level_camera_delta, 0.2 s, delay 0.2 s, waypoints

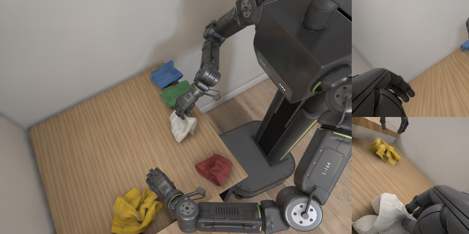R -41 891 503, -18 98 -12, -82 -21 -54, 0, tips 16 42 101, 22 53 106, 4 52 106, -10 45 102, -23 46 91. L -125 837 223, -26 88 40, 62 47 -63, 40, tips 13 -13 104, 18 -66 105, 4 -66 105, -11 -66 102, -23 -68 92. Base. Camera 1802, -8 87 48, 100 9 0

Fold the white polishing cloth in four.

R565565535487499509500t502524485i494478490m500487494r500500500 L500500500499499499501t500500500i500499500m500500500r500500500l500501500 B500500500
